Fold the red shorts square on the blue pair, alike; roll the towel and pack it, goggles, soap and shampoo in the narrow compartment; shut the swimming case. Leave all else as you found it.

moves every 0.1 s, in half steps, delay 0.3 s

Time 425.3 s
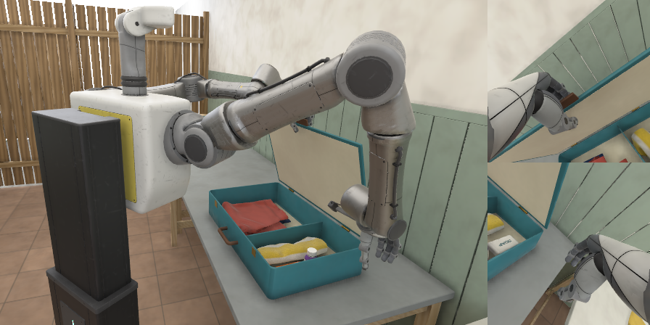C518 R596625436504600503584495554058t513514634i525588635m507588635r489588631e552500385 L554556538520598509410522462027t515471634i525428635m507428635r489428632e447528575

L444518478493504500500t500499500
L442524480492506495500
L442530480492508491500t500498500
L444534478493510485500e459552528
L447538479494512483500e455560526
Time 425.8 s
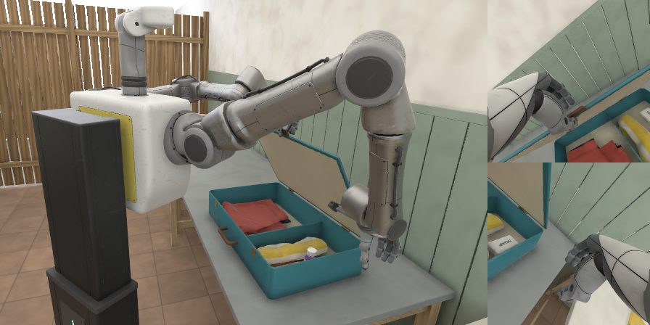C518 R596625436504600503584495554058t513514634i525588635m507588635r489588631e552500385 L539561532521598503409521464027t515472634i525428635m507428635r489428632e440534582

L448540481493512481500
R499498498 L448542481494512480500
L451544481494514480500
L452546480494514480500t500498500
L453548482496514479500
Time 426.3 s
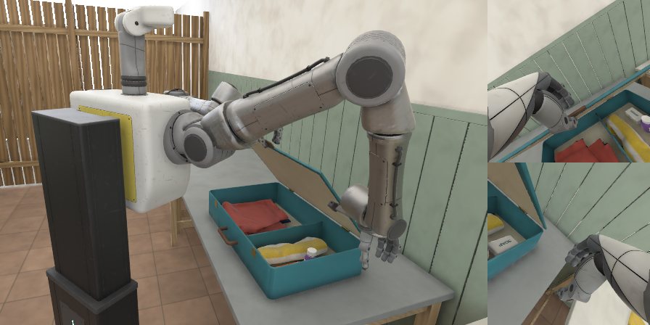C518 R596625436504600503584495554058t513514634i525588635m507588635r489588631e553500385 L527571527536593496410533470027t515471634i525428635m507428635r489428632e427552589

L456550483496514479500e432592498
L457550484496514479500
L461550487498514478500
L464550487500514477500
L465550489500514477500
